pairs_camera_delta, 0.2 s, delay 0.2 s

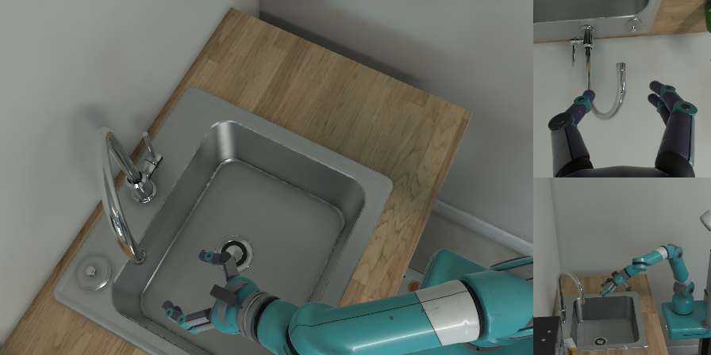R -108 150 727, -72 -16 68, -48 82 -32, 70, tips 0 -43 122, 10 41 123, -10 41 123. Camera 1930, 1 -36 -93

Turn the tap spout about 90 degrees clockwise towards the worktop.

position x=+12 y=+5 z=-8 rotation rx=-0.1 ry=+0.4 rz=+0.0 grip=+1 thumb thumb_x=+0 thumb_y=-1 thumb_z=+0 index index_x=+0 index_y=+0 index_z=+0 middle middle_x=+0 middle_y=+0 middle_z=+0
